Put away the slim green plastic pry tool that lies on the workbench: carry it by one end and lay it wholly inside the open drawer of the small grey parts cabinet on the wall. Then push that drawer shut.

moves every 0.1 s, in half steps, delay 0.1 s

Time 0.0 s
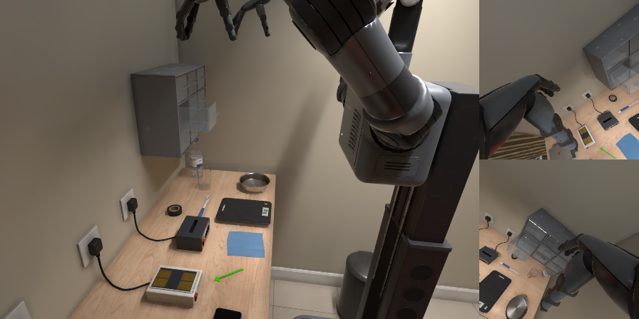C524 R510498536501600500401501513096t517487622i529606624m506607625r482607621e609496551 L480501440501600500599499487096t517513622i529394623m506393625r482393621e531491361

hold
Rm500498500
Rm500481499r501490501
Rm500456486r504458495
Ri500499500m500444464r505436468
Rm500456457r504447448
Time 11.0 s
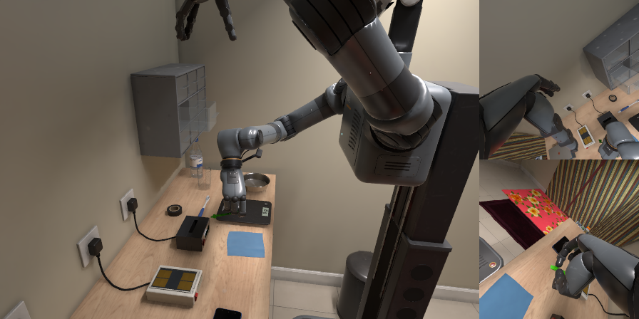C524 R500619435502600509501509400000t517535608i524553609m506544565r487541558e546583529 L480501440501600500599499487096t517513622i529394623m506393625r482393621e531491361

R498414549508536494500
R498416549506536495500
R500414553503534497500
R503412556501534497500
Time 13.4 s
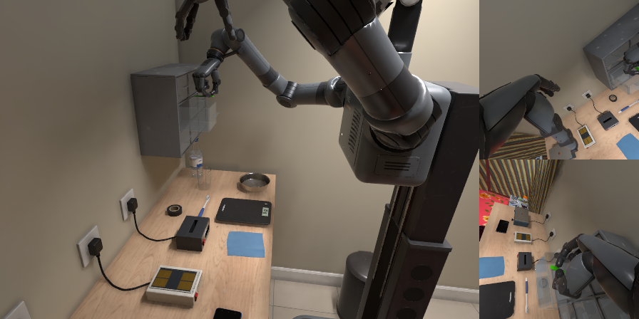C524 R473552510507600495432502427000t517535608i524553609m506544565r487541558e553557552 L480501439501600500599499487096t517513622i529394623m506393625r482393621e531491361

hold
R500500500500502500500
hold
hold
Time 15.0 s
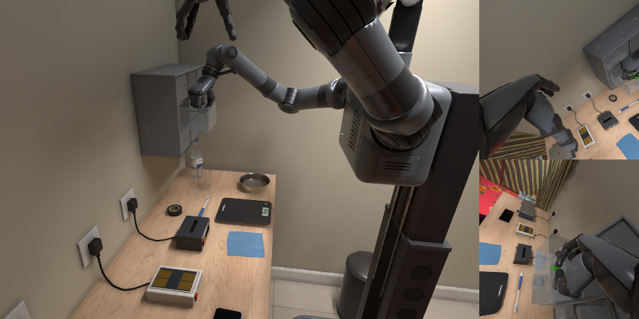C524 R467570512500600500442500419000t517535608i524553609m506544565r487541558e555564551 L480501440501600500599499487096t517513622i529394623m506393625r482393621e531491361

R492538501500506500500
R493534499500506500500
R494530501500506500500
R496524500500506500500
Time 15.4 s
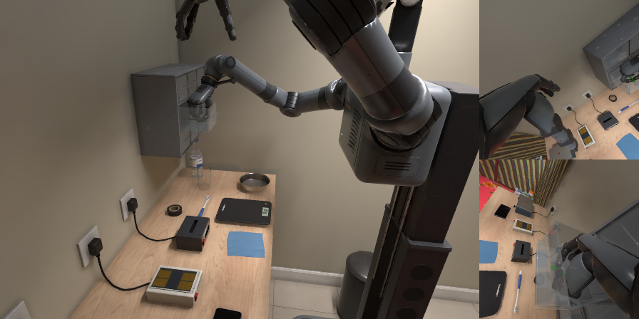C524 R465578512500600500438500421000t517535608i524553609m506544565r487541558e556568551 L480501440501600500599499487096t517513622i529394623m506393625r482393621e531491361

R498518501501506502500t500504498i500497498r500501499
R500510500
R500502500
R500502500
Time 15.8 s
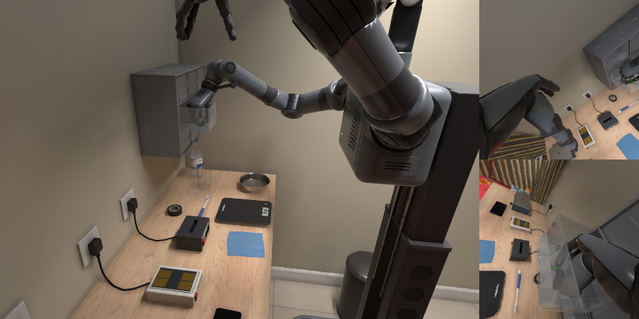C524 R465580512499600500436500423000t517535607i524553609m506544565r487542558e557569551 L480501440500600500599499487096t517513622i529394623m506393625r482393621e531491361

hold
Rt500503499i500497499
Rt500501500i500499500
Rt500499500i500501500
Rt500498500i500502500
Rt500497500i500503500
Rt500497500i500503500
Rt500495500i500505500
hold
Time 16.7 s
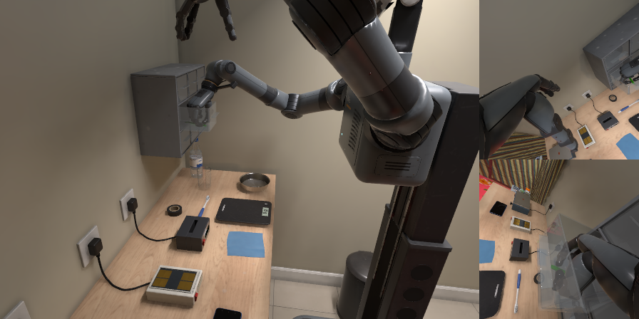C524 R465580512500600500436500423002t517532607i525557609m506544565r487542558e557569551 L480501440501600500599499487096t517513622i529394623m506393625r482393621e531491361

Rt500496500i500504500
Rt500499500
Ri500502501
Ri500501500m500500510r500498509
Rt501502500i500498499m500500509r500498508
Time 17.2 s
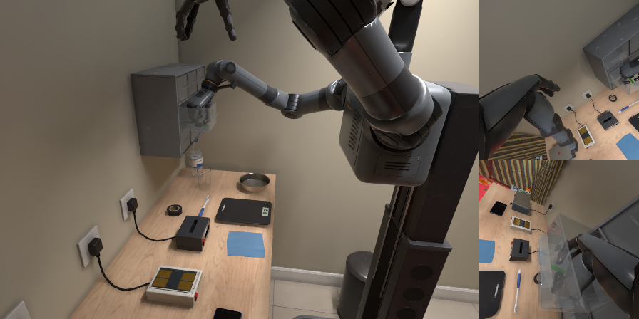C524 R465580513499600500436500423006t517529607i525560609m506544567r487542559e557569551 L480501440501600500599499487096t517513622i529394623m506393625r482393621e531491361

Rt501503499i500497498m500500504r500499504
Ri500497499m500500497r500500497
R500496500t500503499m500500497r500500497
R504482500499496498500t499500501i500503502m500500503r500500504
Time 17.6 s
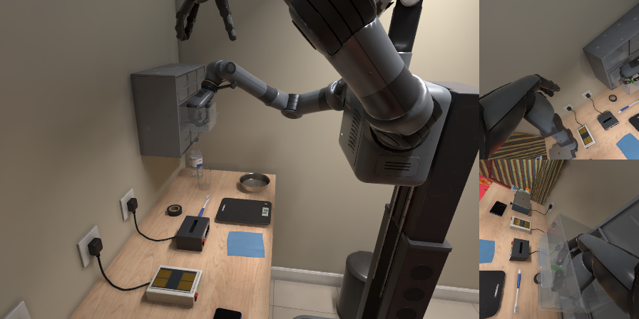C524 R465580512500600500436500423002t518532606i525557607m506544570r487540562e557569551 L480501440501600500599499487096t517513622i529394623m506393625r482393621e531491361

R506464499499492498500r500500505
R508456499499490498500m500500504
R510454498500492500500
R511452500499494498500
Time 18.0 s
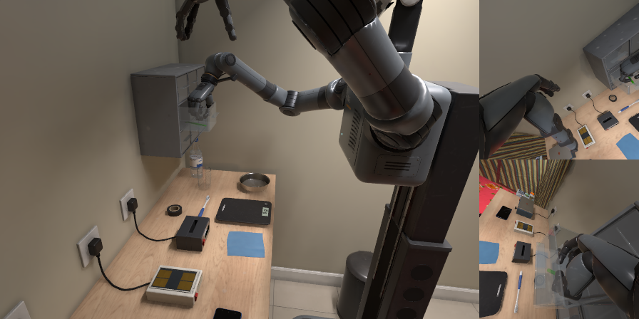C524 R466572512500600500441500419004t517532607i525561609m506544575r487540567e555565551 L480501440501600500599499487096t517513622i529394623m506393625r482393621e531491361

R513454499498496496500
R513454499498502495500
R514452496499506492500
R518450496498510490500
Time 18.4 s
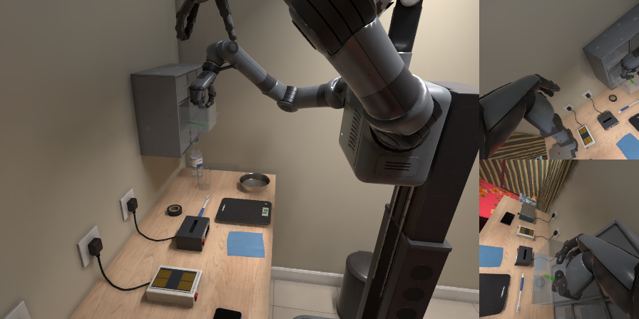C524 R469561512504600499441502420004t517532607i525561609m506544575r487540567e552560551 L480501440501600500599499487096t517513622i529394623m506393625r482393621e531491361

R524450496497512493500
R543462489497518499500
R563482480502526504500
R574496475502532505500
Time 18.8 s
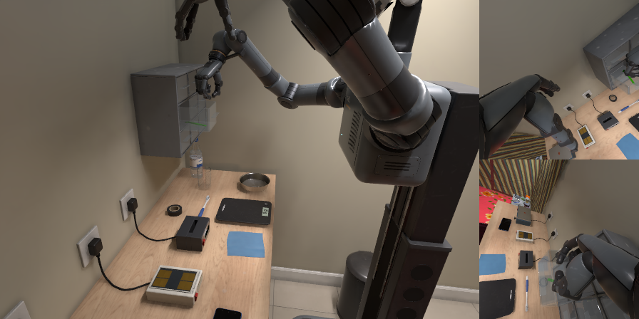C524 R478554509505600497430502429004t517532607i525561609m506544575r487540567e557559555 L480501439501600500599499487096t517513622i529394623m506393625r482393621e531491361

R573504476502532505500
R564522477504532505500
R554544480503532503500
R538566487501528502500
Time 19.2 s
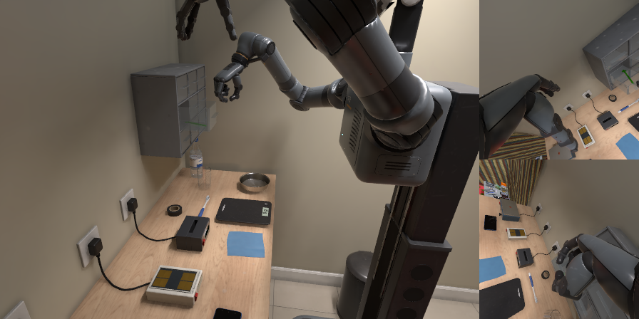C524 R493558505500600500414500449004t517532607i525561609m506544575r487540567e571564561 L480501440501600500599499487096t517513622i529394623m506393625r482393621e531491361

R521584493500524500500
R502588499499520498500
R482578504499516498500
R459550506502510499500
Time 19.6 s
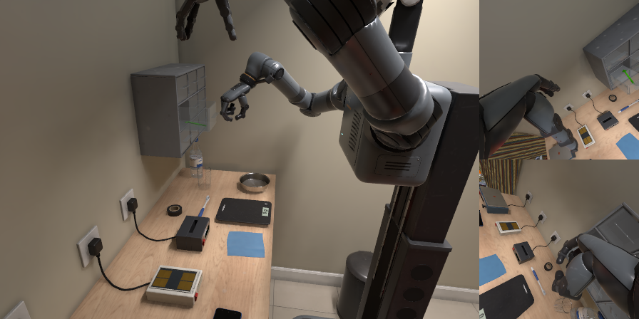C524 R494576504500600499407500464004t517532607i525561609m506544575r487540567e580570561 L480501440501600500599499487096t517513622i529394623m506393625r482393621e531491361

R439522506
R429504508
R430500510
R432500509
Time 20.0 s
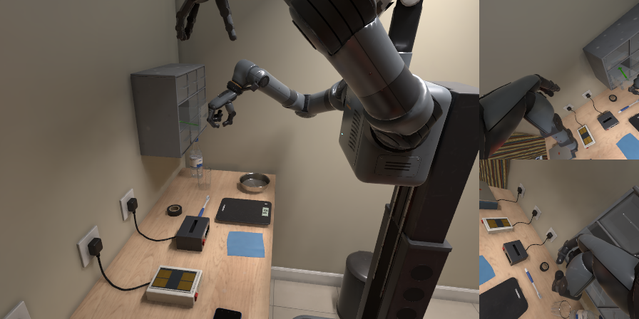C524 R479579506501600500406501465004t517532607i525561609m506544575r487540567e570570558 L480501439500600500599499487096t517513622i529394623m506393625r482393621e531491361

R438500508
R451498507
R463498506
R479498503
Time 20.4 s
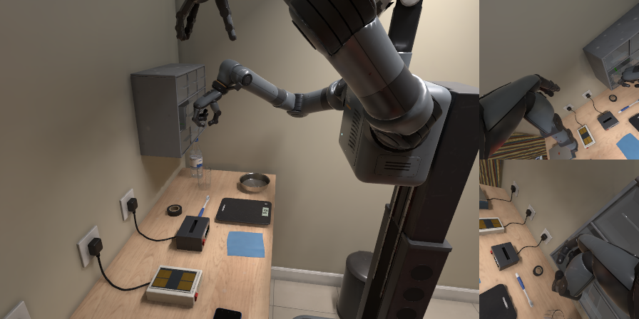C524 R468579508501600500406501465004t517532607i525561609m506544575r487540567e562568555 L480501440500600500599500487096t517513622i529394623m506393625r482393621e531491361

R496500500
hold
hold
hold
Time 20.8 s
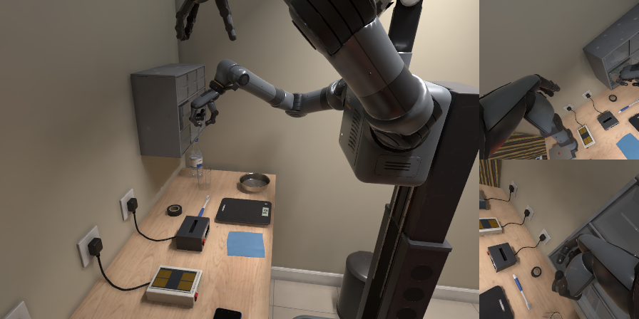C524 R467579508501600500406501465004t517532607i525561609m506544575r487540567e562568554 L480501440501600500599499487096t517513622i529394623m506393625r482393621e531491361

R500500500
R498500501
R494500501
R489500500499502503500
R487500501
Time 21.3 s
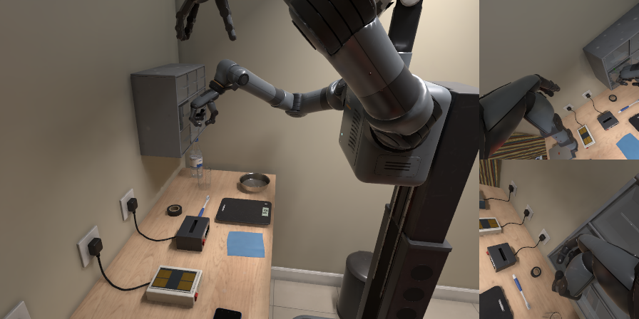C524 R466579508500600500406500465004t517532607i525561609m506544575r487540567e561569554 L480501440501600500599499487096t517513622i529394623m506393625r482393621e531491361

R490500502500500500500
R490500502
R492500501
R491498500
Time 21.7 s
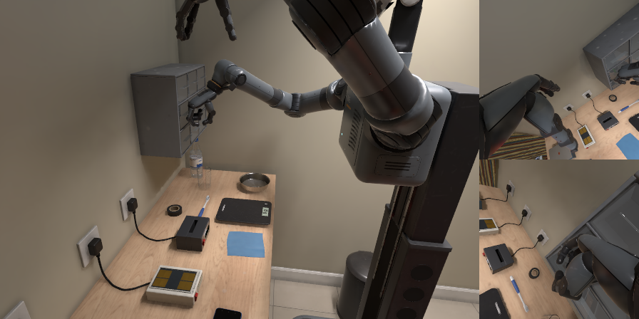C524 R464579508500600500406500466004t517532607i525561609m506544575r487540566e560568553 L480501440501600500599499487096t517513622i529394623m506393625r482393621e531491361

R500500500
hold
R500502500
hold
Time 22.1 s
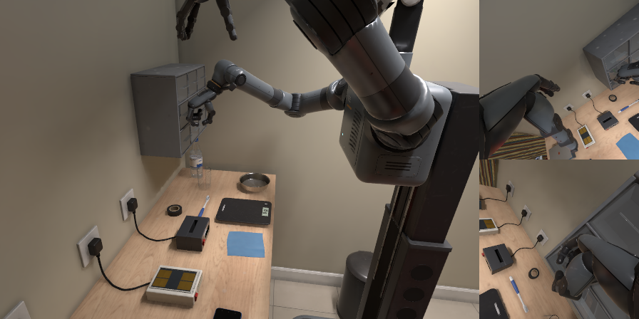C524 R464579508500600500406500466004t517532607i525561609m506544575r487540566e560568553 L480501440500600500599499487096t517513622i529394623m506393625r482393621e531491361

hold
hold
R515508500t500497500i500504500
R536518501t500491501i501509500
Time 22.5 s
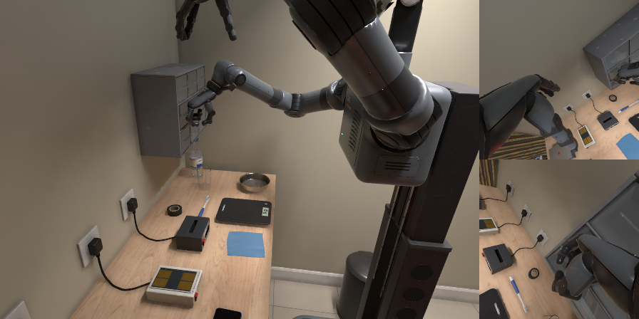C524 R464579508500600500406500466004t517532607i525561609m506544575r487540567e561569554 L480501439501600500599499487096t517513622i529394623m506393625r482393621e531491361

R554530504t500486501i501514500
R568536504t501485503i502517504
R578542506t500485508i501516509
R581546505t500489508
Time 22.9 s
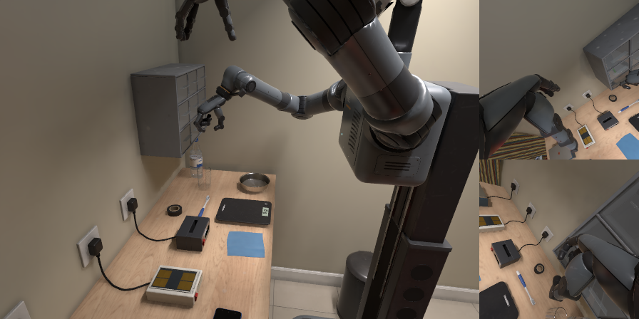C524 R477586509499600500406499466027t517517609i527577612m506544575r487540567e576573559 L480501440501600500599499487096t517513622i529394623m506393625r482393621e531491361

R574542504
R561534503t500496503
R545526502t500498501
R529518500
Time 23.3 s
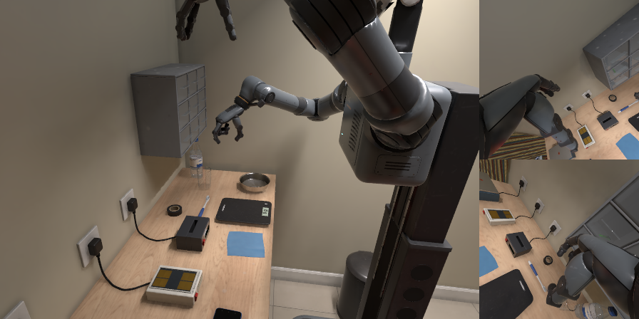C524 R492595510499600500406499466040t517508617i527585618m506544575r487540567e591575561 L480501440501600500599499487096t517513622i529394623m506393625r482393621e531491361

R513508501
hold
hold
hold
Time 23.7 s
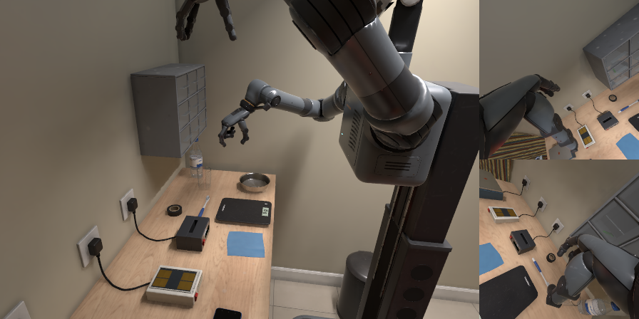C524 R495596510500600500406500466041t517507617i527585618m506544575r487540567e593575561 L480501440501600500599499487096t517513622i529394623m506393625r482393621e531491361

hold
hold
hold
hold
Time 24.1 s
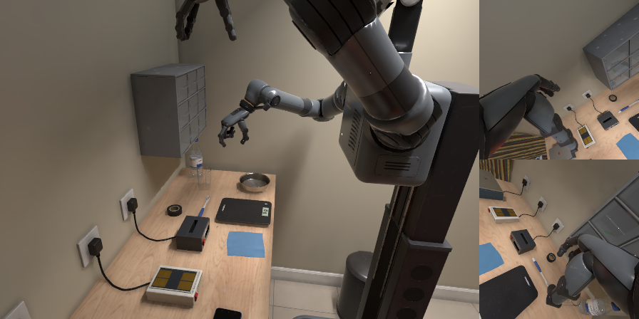C524 R495596510500600500406500466041t517507617i527585618m506544575r487540567e592575561 L480501440501600500599499487096t517513622i529394623m506393625r482393621e531491361

hold
hold
hold
hold
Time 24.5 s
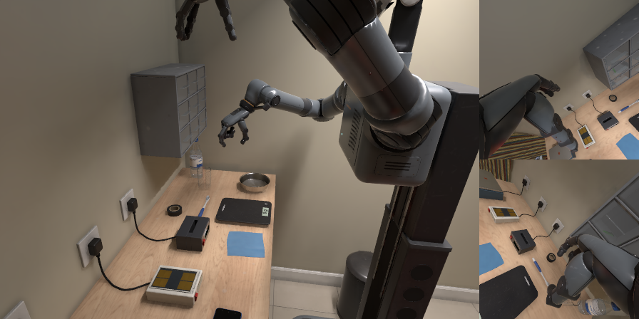C524 R495596510500600500406500466041t517507617i527585618m506544575r487540567e592575561 L480501440501600500599499487096t517513622i529394623m506393625r482393621e531491361

done
